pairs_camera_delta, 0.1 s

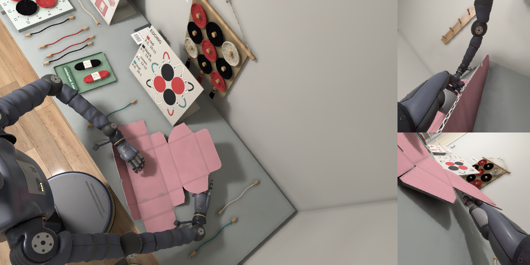R 17 296 1380, 19 -26 95, 0 -96 -26, 28, tips 56 104 75, 27 143 97, 4 150 106, -17 145 97, -40 123 85. L -310 174 1333, 31 75 59, -59 -34 73, 23, tips 16 -34 121, 21 -71 125, 4 -71 125, -12 -72 121, -27 -74 109. Camera 2169, 17 -33 -93

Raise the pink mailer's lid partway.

R: position x=+2 y=-18 z=-28 rotation rx=+7.7 ry=+11.3 rz=-7.5 grip=+1 thumb thumb_x=+0 thumb_y=+0 thumb_z=+0 index index_x=+0 index_y=+0 index_z=-1 middle middle_x=+0 middle_y=+3 middle_z=-4 little little_x=+0 little_y=+0 little_z=+0 | L: position x=-3 y=+5 z=+17 rotation rx=+0.5 ry=-0.6 rz=-0.2 grip=+42 thumb thumb_x=-1 thumb_y=+43 thumb_z=+2 index index_x=+1 index_y=+0 index_z=+0 middle middle_x=+0 middle_y=+0 middle_z=+0 ring ring_x=+0 ring_y=+0 ring_z=+0 little little_x=+0 little_y=+0 little_z=+0
